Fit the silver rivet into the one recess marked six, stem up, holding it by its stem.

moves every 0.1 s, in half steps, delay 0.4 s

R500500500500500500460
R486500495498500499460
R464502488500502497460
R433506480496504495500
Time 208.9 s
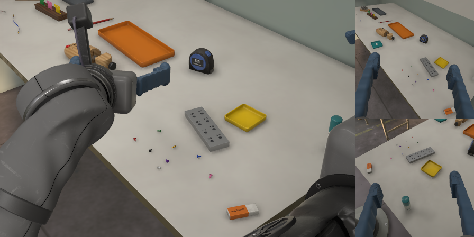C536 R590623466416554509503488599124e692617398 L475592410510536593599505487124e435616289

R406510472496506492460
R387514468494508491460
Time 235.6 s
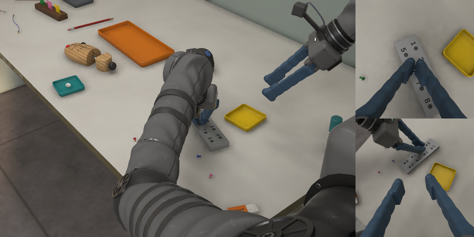C536 R546643469435574515522500597040e669599438 L509674486512583555598500479001e485624369

L500500500
hold
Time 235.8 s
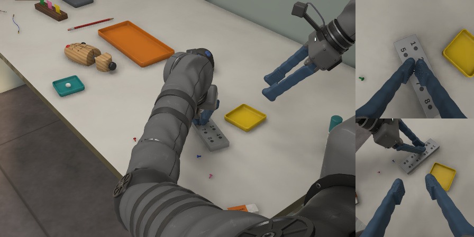C536 R546643469435574515522500597040e669599438 L509675486512583554598500479001e485624369

hold
hold
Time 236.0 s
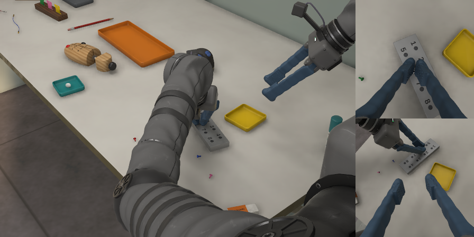C536 R546643469435574515522500597040e669599438 L509675486512583555598500479001e485624369

hold
hold
L500500500500500500510
L500498500500500500504
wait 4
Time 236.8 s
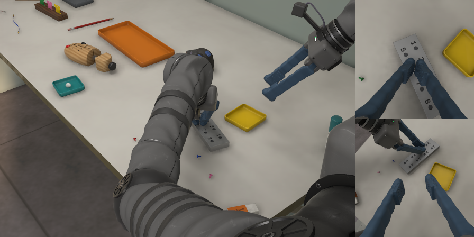C536 R546643469435574515522500597040e670599438 L509675486512583555598500479001e485624369

hold
hold
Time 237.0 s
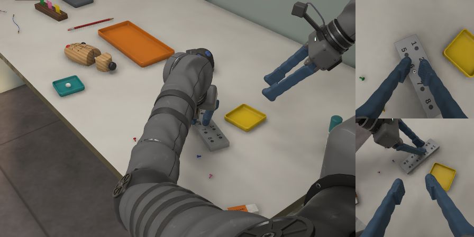C536 R546643469435574515522500597040e670599438 L509675486512583555598500479010e485624369

L500492500
L500480500501500498530
L500466497503500500500
L497454488506500499500
L493440470508500499500
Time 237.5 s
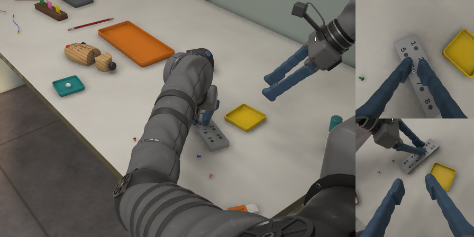C536 R546643469435574515522500597040e669599438 L509675486512583555598500479010e485624369

L489430452511500496500
L486436445511500496500
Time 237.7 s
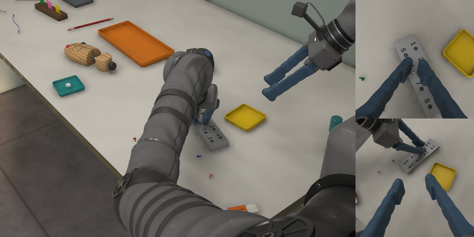C536 R546643469435574515522500597040e669599438 L510673486512583555598500478010e484624369

L488448446510500497500
L491464458507500498500
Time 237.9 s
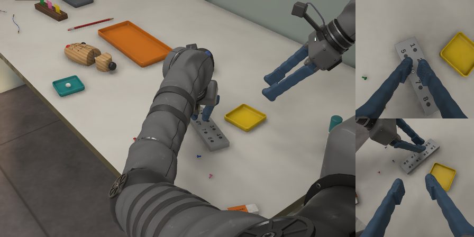C536 R546643469435574515522500597040e670599438 L509669485512582556598501479014e481625367

L493476470
L496488482
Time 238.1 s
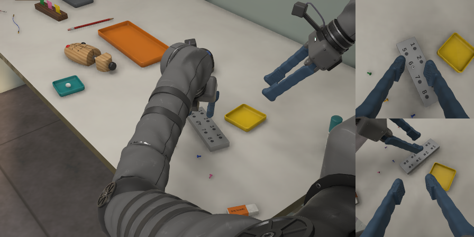C536 R546643469435574515522500597040e670599438 L509664482512580559598500479040e478626365

L499496492501500498500
hold
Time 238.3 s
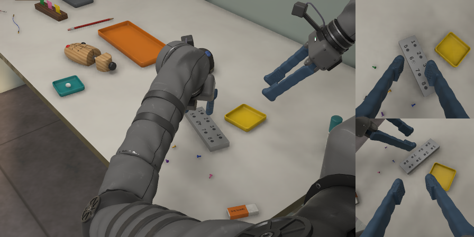C536 R546643469435574515522500597040e670599438 L507658476513578562598500479040e472628358

hold
hold
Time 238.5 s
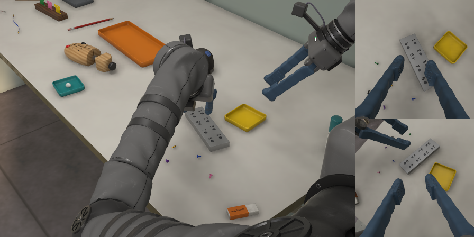C536 R546643469435574515522500597040e670599438 L507656474513577563598500479040e471628358

hold
hold
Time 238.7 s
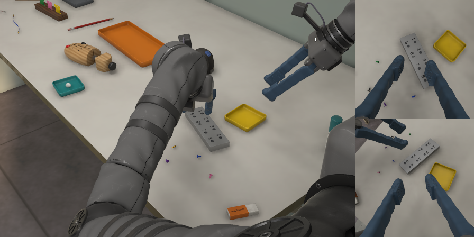C536 R546643469435574515522500597040e670599438 L507656473514577563598500479040e470629356

hold
hold
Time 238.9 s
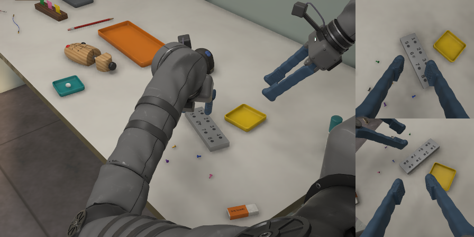C536 R546643469435574515522500597040e669599438 L506656473514576563598500479040e470629356

hold
hold
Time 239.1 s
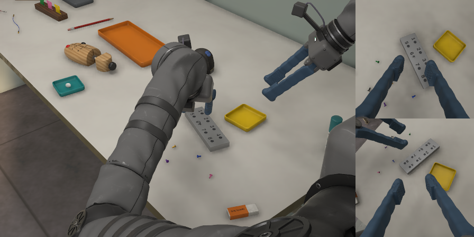C536 R546643469435574515522500597040e669599438 L506656473514576563598500479040e470629356

hold
hold
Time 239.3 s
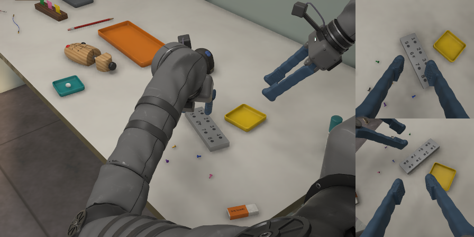C536 R546643469435574515522500597040e669599438 L507656473514576563598500479040e470629356

hold
hold
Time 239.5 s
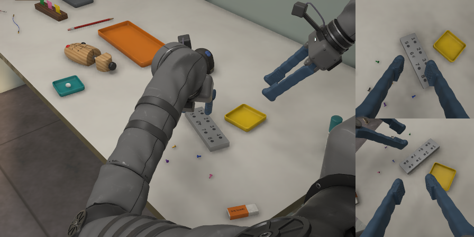C536 R546643469435574515522500597040e669599438 L507656473514576563598500479040e470629356

done
